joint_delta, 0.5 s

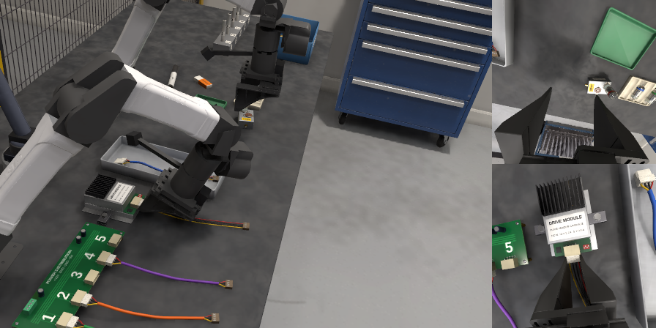R joints 38 40 81 79 76 38, 273 -50 24, -41 -1 -91, 5 100 -3, 20. L joints 1 24 78 77 90 3, 397 293 109, 1 0 -100, -3 100 0, 75. Camera 519 -833 747, -6 80 -59, 98 16 13

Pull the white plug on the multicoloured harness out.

R509506483509516483490
